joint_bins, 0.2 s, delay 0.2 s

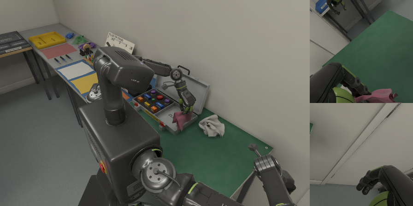R joints 107 72 -122 114 -130 62 -100, 479 -377 151, -1 0 -100, 92 -40 -1, 40, tips 15 19 124, 23 75 125, 7 75 125, -10 40 66, -21 39 59. L joints 99 48 -108 96 118 -54 -48, 476 162 176, 0 9 -100, -10 99 9, 0, tips 15 -36 124, 25 -49 125, 6 -51 126, -10 -43 56, -22 -42 51. Torso joints 454. Base. Camera -142 -480 937, 43 66 -62, 83 -56 -2

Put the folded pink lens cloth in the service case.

126 128 127 128 126 127 129 108 128 128 128 128 128 128 128 128 128 128 128 128 128 128 128 126 134 126 114 134 122 110 0 128 128 128 128 128 128 128 128 128 128 128 128 128 128 128 131 128 128 128
